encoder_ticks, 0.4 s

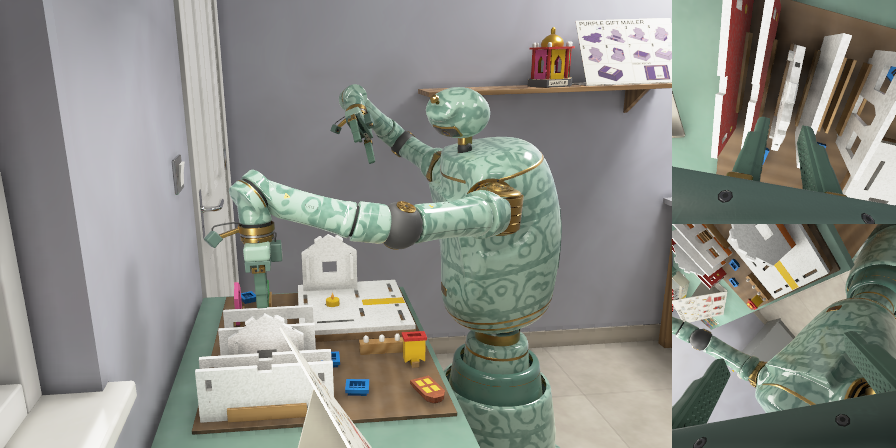R joints 122 79 -68 114 -66 110 -138, 345 -251 1189, -8 74 -66, -42 -63 -65, 110. L joints 106 39 -70 44 127 -139 56, 630 437 1013, -2 3 -100, 1 -100 -3, 28. Torso joints 238. Base. Camera 550 1553 1479, -6 -96 -28, -100 7 -3
3433,2948,1271,3346,1298,3303,479,110,3256,2494,1249,2548,3496,466,2687,28,238,0,0,2048

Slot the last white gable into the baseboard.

3433,2948,1271,3345,1299,3302,479,110,3243,2500,1253,2563,3479,485,2682,28,238,0,0,2048
